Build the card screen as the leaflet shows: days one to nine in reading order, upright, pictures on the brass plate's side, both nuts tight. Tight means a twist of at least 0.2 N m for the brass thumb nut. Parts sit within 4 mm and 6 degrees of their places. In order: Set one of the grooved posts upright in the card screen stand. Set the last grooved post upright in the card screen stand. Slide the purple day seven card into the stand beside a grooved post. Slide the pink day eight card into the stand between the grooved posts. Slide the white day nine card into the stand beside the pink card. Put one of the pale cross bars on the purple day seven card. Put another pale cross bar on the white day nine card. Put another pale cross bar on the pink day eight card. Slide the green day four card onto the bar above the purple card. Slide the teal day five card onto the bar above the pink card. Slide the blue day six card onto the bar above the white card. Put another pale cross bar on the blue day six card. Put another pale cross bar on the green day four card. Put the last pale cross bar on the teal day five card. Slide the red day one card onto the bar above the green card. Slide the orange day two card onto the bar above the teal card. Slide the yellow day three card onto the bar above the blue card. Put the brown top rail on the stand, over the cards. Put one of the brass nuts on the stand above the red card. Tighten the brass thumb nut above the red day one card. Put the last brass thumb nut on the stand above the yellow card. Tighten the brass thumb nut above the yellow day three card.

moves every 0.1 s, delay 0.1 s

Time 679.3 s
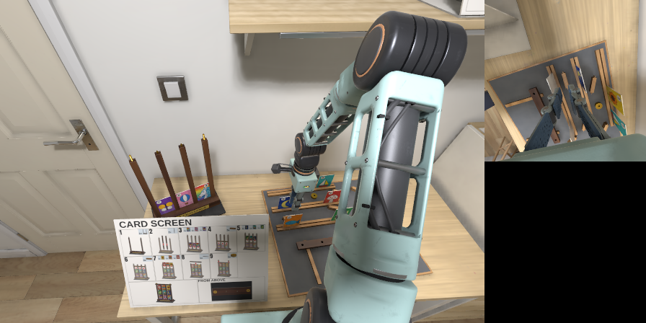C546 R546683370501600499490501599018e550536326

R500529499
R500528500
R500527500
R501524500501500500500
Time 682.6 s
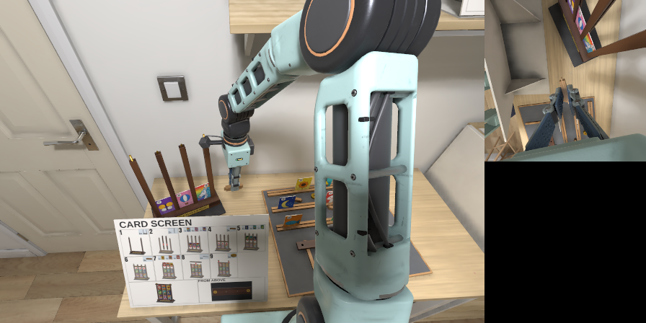C546 R491651368496600498473501596012e528522313

R457469499499496502500
R458470500499497502500
R457469500500497502500
R457469501500496501500
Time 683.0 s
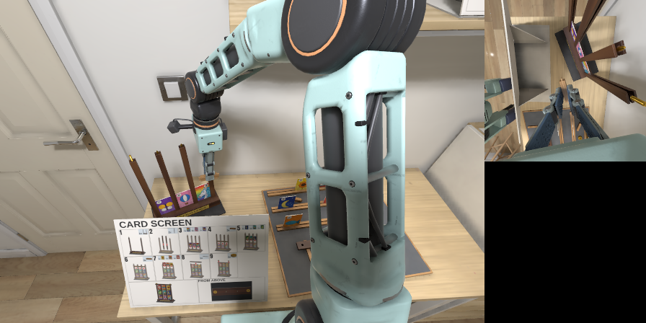C546 R472637368493600496468501595012e522521311

R457469502500496501500
R457471503499496502500
R456471504499496502500e485511510
R457475506500497502500
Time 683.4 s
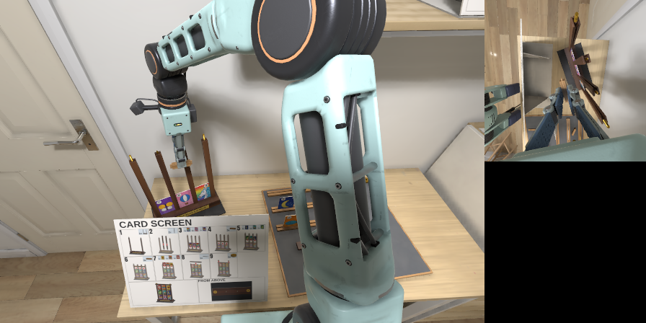C546 R453623369492600495463501593012e515523312

R460480508500497501500
R465487508500497501500
R471492508
R480495507
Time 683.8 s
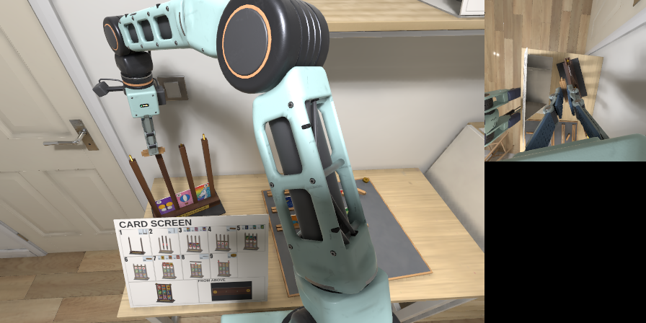C546 R435614372491599494458501591012e504531318

R487498505500500501500
hold
R498500501
hold
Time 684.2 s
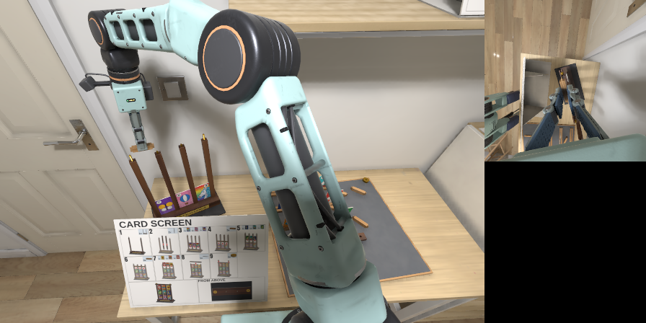C546 R430613373490599494458501591012e501534319

hold
hold
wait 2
R499502500501499498500
R498504500501499497500
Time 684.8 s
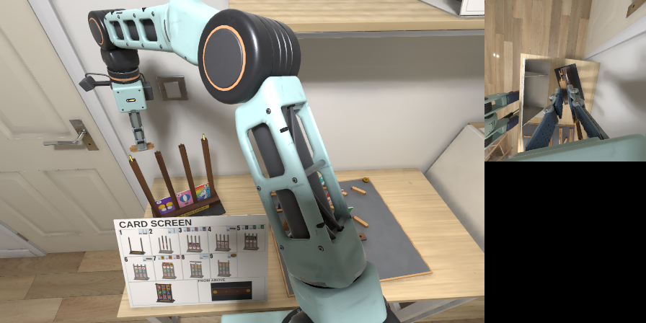C546 R429613374490599494458501591012e501534319

R498506500
R500508500500500499500
R500510500
R499511499
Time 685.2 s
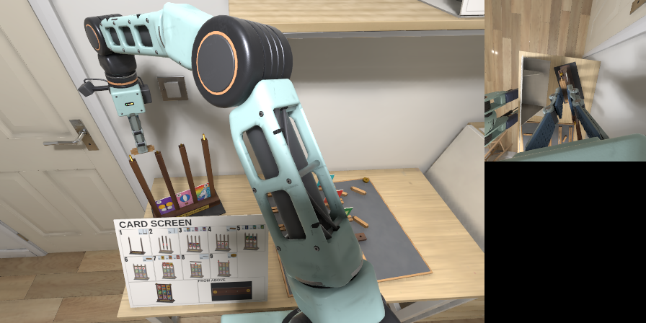C546 R429616374493600495457502590012e499535319

R499510499
R500507500
hold
R501502501
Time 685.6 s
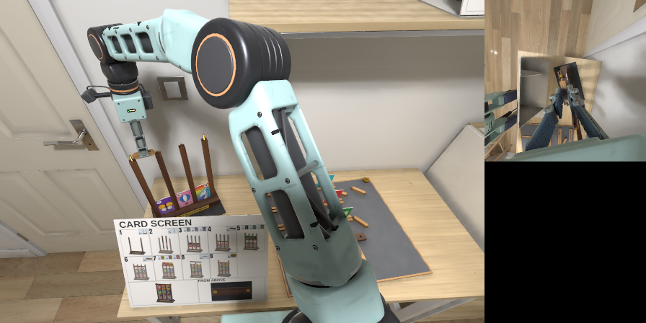C546 R429620373493600495457502590012e499536320

R501503500502500497500
R500505499503500494500
R497507498503500493500
R497508499503500493500
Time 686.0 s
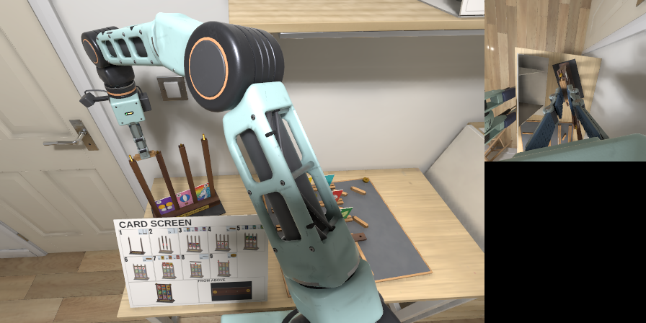C546 R429621373498600498457501590012e497536319

R498505500503500495500
R499501500
hold
hold
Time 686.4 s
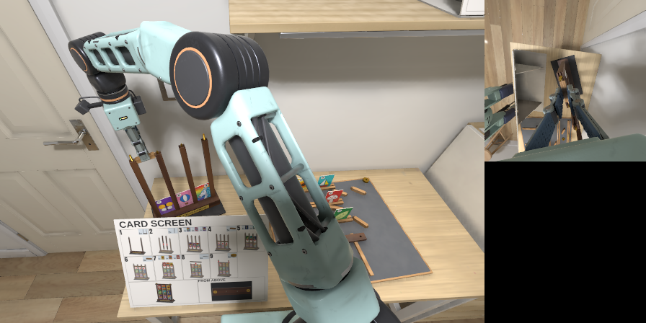C546 R428623373504600501457501590012e493538319

R500511500
R500522499
R500530500
R500532500e499510509
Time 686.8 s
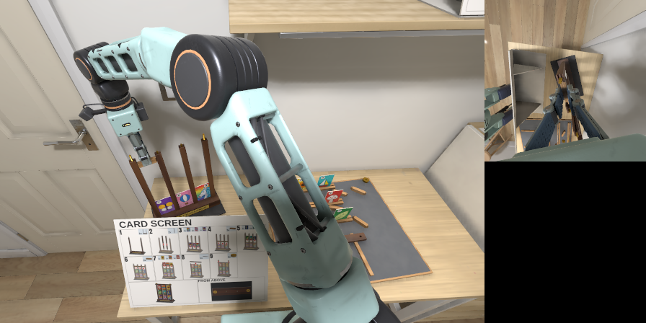C546 R428629373504600501457501590012e492539319

R500534500e499511509
R500532500
R500528499
R500524499
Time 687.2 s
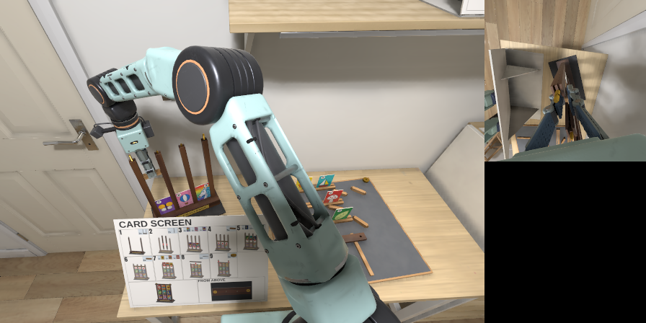C546 R428643373504600501457501590012e491543322

R500517500
R500511500499499500500
R500506500
R500502500
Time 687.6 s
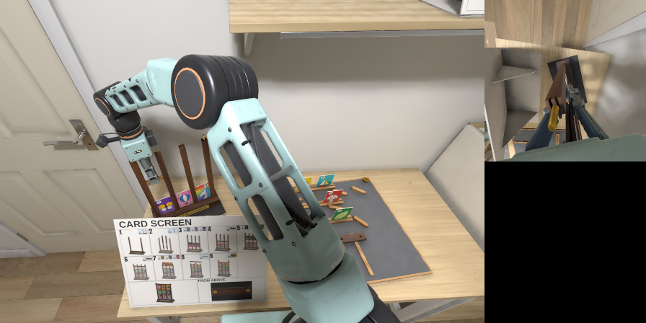C546 R428650373504600500456502590012e490546324

hold
hold
R500500500500500500514
R500500500500500500509
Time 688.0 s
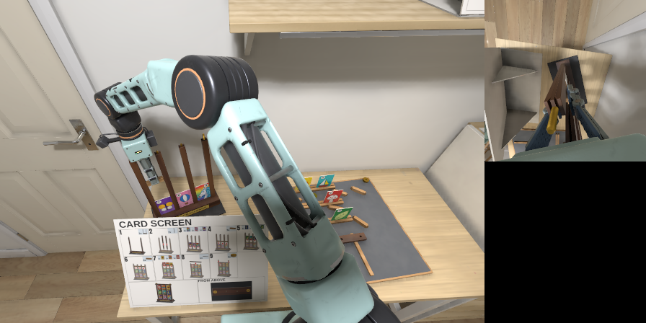C546 R428650373504600500456502590012e490546324

hold
hold
hold
hold
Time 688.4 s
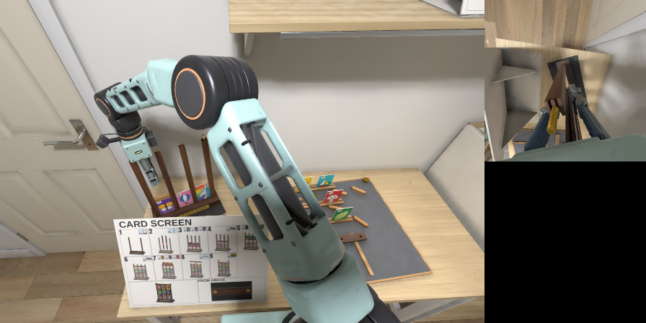C546 R428650373504600500456502590021e490546324

R502488497500501500497
R505477492500502500507
R515479477500504500500
R527490465500506500500
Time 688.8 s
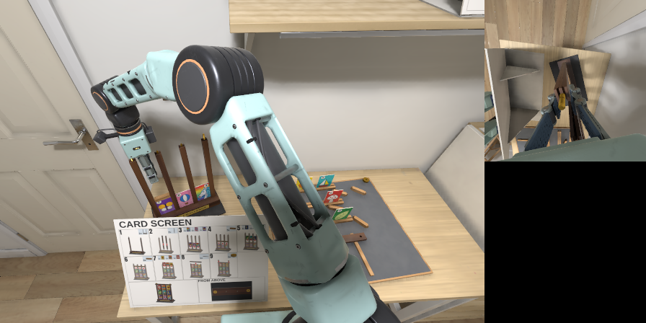C546 R431644368504600500459502591018e493539320

R540501471500508500500
R549508486500508500500e529476490
R553514500499508500500
R553517508499508500500
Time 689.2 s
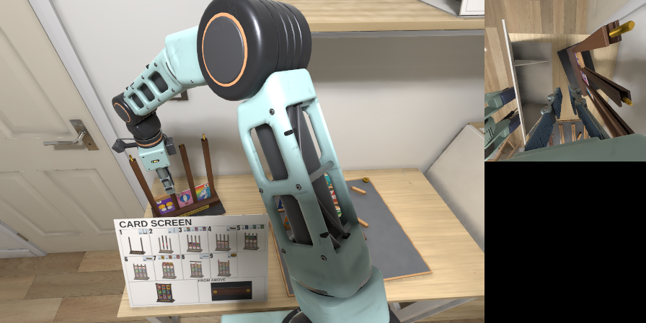C546 R448645360504600501469500595018e502529314

R552518512499508500500
R552518515500508500500
R551517515500508500500
R550517515500507500500
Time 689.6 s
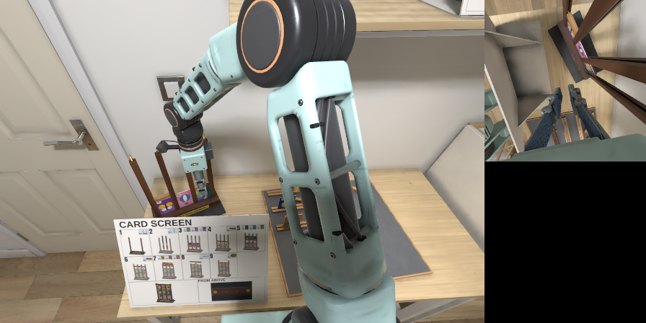C546 R471653366503600500481501598018e512526315

R551518516500507500500e523504511
R551519517500508500500
R550518518500508500500
R549518517500508500500
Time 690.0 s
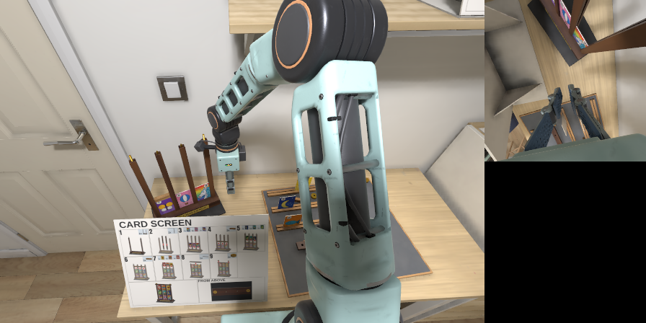C546 R493661373502600499492501600018e522528320

R550519518500508500500
R549518520501507500500
R550519521501508500500
R548519520500508500500e526517514
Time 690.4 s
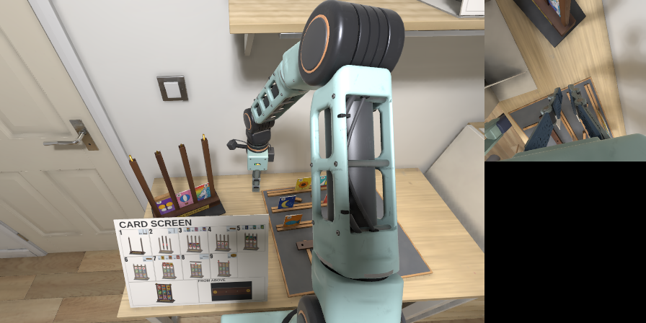C546 R514669381502600499504501600018e531533326

R549520521500508500500
R548520519501507500500
R547521516501507500500
R544521512501507500500
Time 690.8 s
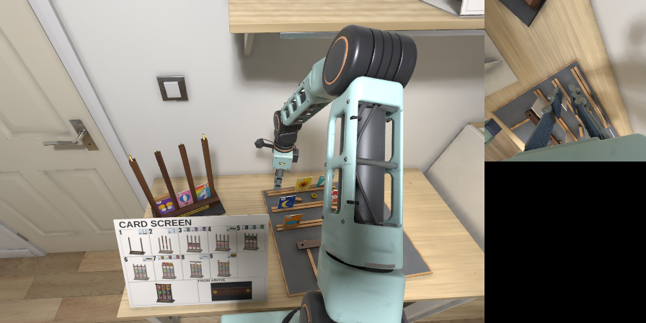C546 R538679390501600499517501599018e544543333

R538519507501506500500
R530516504501505500500
R520512501501504500500
R513508499
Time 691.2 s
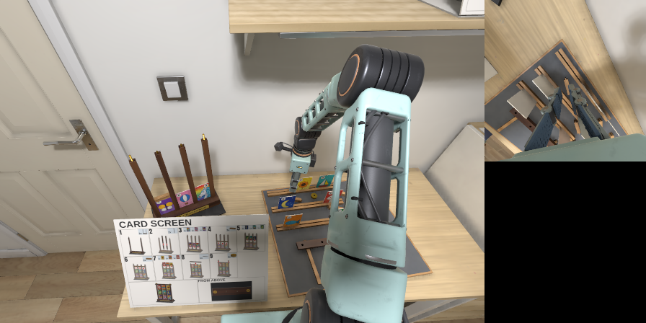C546 R550686392500600499524501597018e550548336

R506504499
R502501500
hold
hold
hold
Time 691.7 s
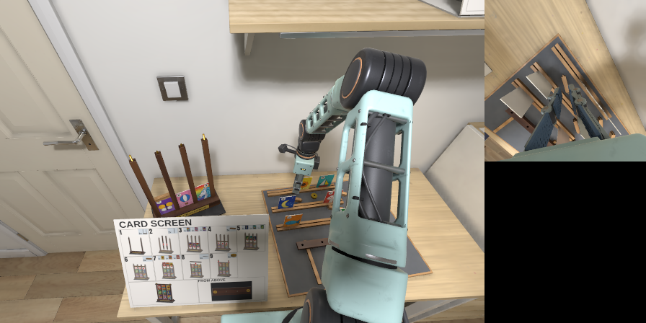C546 R553687392500600500525500597018e552550336

R500509500
R500519501e504514507
R500525500
R500525500
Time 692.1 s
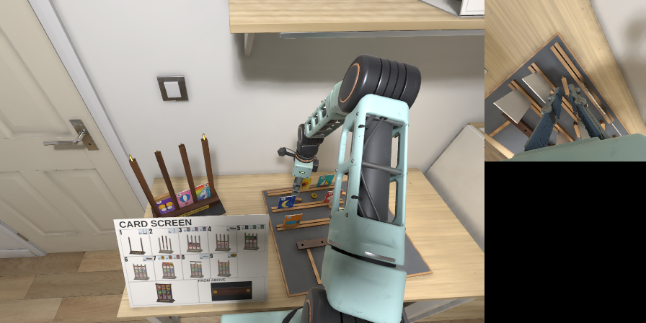C546 R553694392500600499525500597018e553555338

R500524500
R500522500
R500516501
R500510501
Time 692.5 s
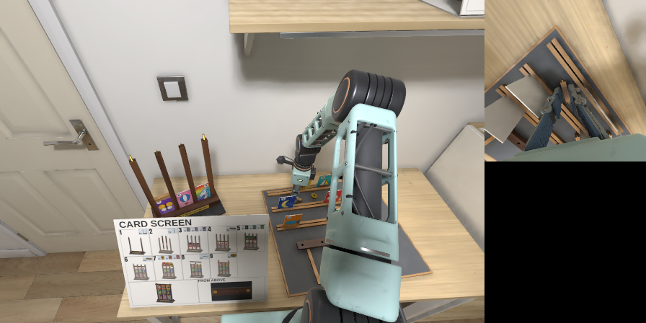C546 R553703392500600499525500597018e553560341

R500505499
hold
R500500500
hold
R500500500500500500482
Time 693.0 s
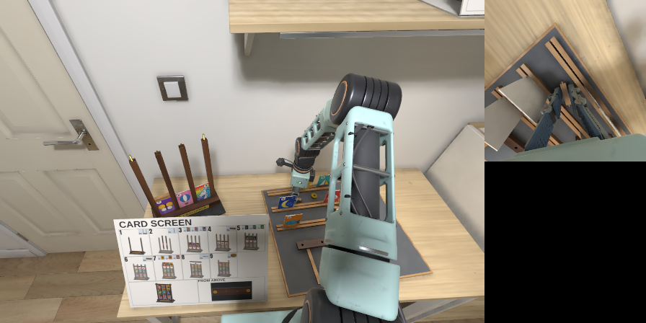C546 R553705392500600500525500597018e553562342

hold
hold
hold
hold
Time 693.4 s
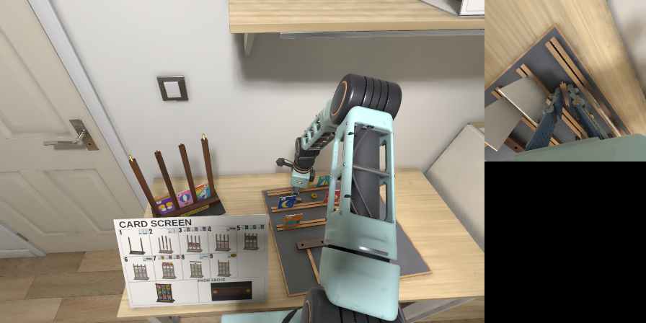C546 R553705392500600500525500597012e553562342

hold
R500488500
R498475501
R489464501500497500500
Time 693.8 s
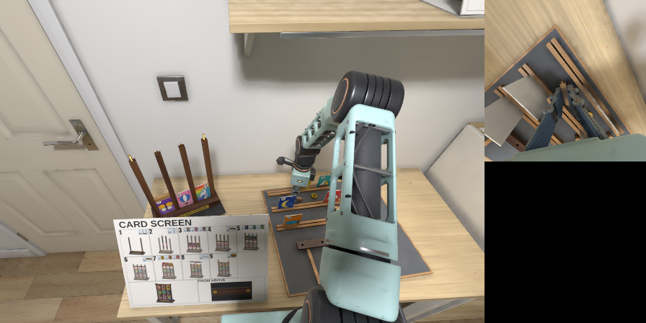C546 R553701392501600500525500597012e552561341

R479460500499494499500
R469460499499493498500e482471488
R463463497499493498500
R462467494500492499500
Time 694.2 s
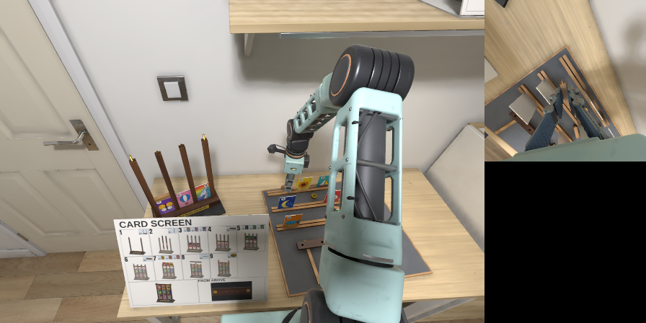C546 R543684392502600500517499599012e547549336

R460468492500492499500
R460468488499492499500
R460469487499492499500
R460470487499492499500
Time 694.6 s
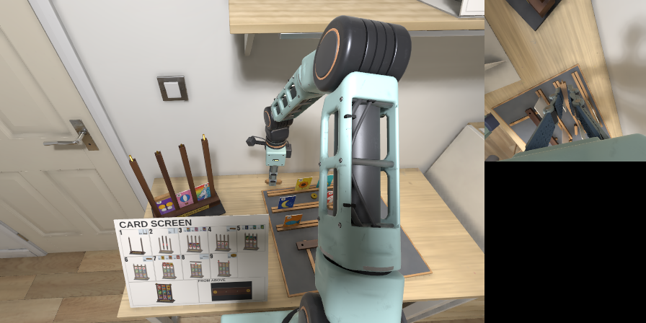C546 R526670388504600501505499600012e537538330

R459469487500492498500
R459469487500492498500e484483482
R461469488499492499500
R461469489499492499500
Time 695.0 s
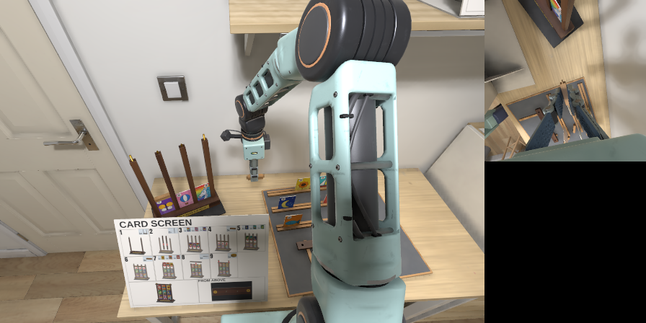C546 R508657383507600502492499600012e529529322

R460468489500492499500
R459467490500492499500
R460467492500492499500
R461467495499492498500
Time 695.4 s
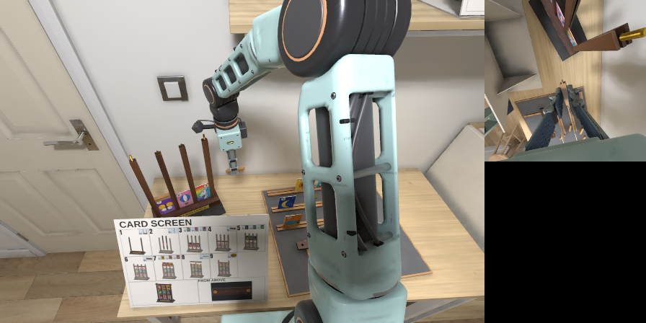C546 R491643378508600503480499598012e523523315

R461466498499492498500
R462464502500492499500
R464465506500493499500
R468467511500493499500
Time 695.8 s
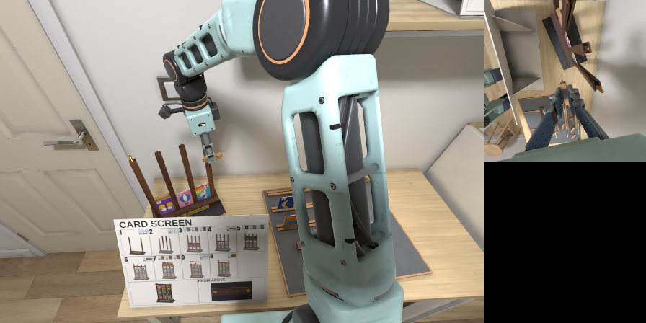C546 R474627378510599503469500595012e516522311

R470472515500493499500e488512512
R476479517500494499500
R482486518500496499500
R488494515500497500500
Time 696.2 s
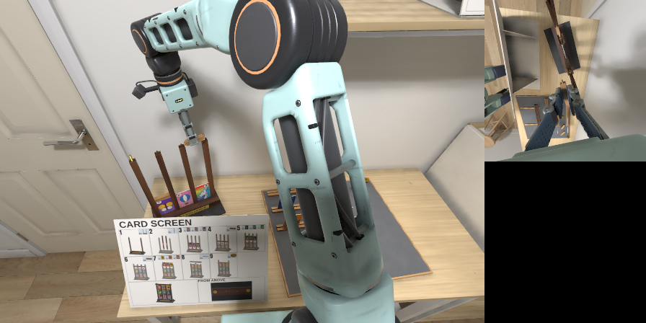C546 R461615385512599504459501591012e509528317

R494498512500498500500
R498500506
hold
R500500501501500500500
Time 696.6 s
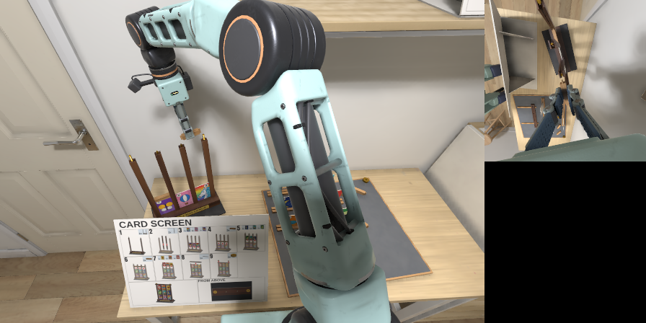C546 R459615388512599504458501591012e507531319

hold
R500500500
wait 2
R500505500500499500500
R500511500
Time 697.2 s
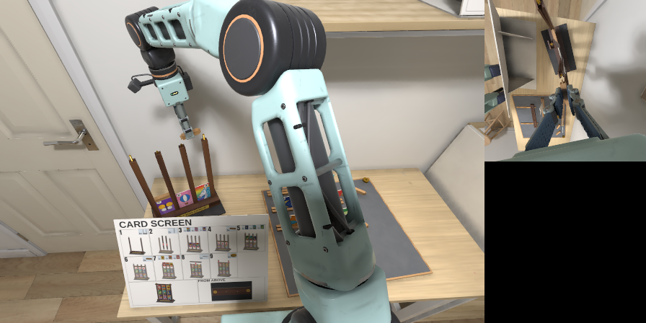C546 R459615388512599505458501591012e507531319

R501513500
R501511500
R501509500
R501507500
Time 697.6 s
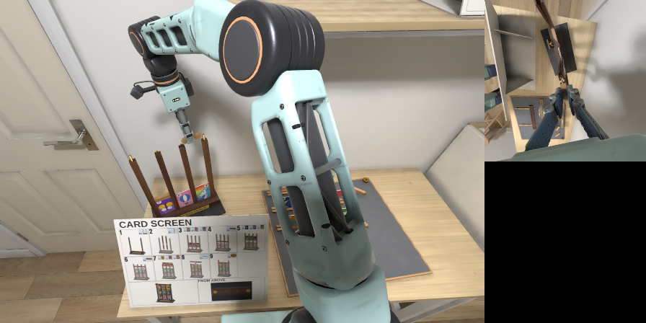C546 R459619388512599505457501590012e507531320

R499504500
R498503500
R499503500499500503500
R501504500498500505500
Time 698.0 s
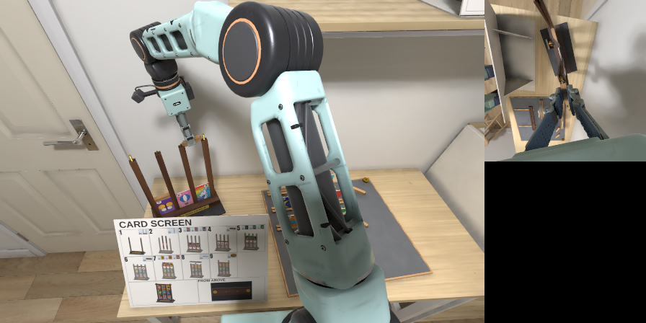C546 R459622388512599505457501590012e507532320

R503506501497500507500
R502507501497500508500
R501505500497500505500
R501501500499500502500
